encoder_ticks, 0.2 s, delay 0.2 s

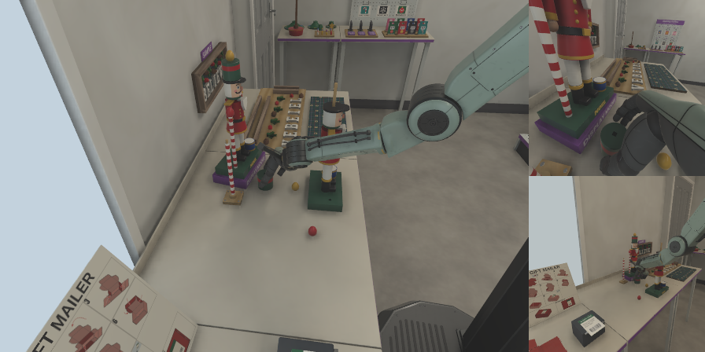R joints 11 27 39 -51 -44 123, 708 -231 48, 50 -2 -86, -5 -100 0, 71, tips 19 11 149, 31 101 150, 8 102 150, -13 49 80. Torso joints 841. Base. Camera 500 655 739, 19 -77 -61, -98 -21 -3
2179,2352,2497,1471,1553,3447,71,19,11,149,31,101,150,8,102,150,-13,49,80,841,0,0,2048

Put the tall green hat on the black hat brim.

2179,2351,2498,1472,1552,3446,60,19,16,149,31,96,150,8,96,150,-13,49,80,841,0,0,2048
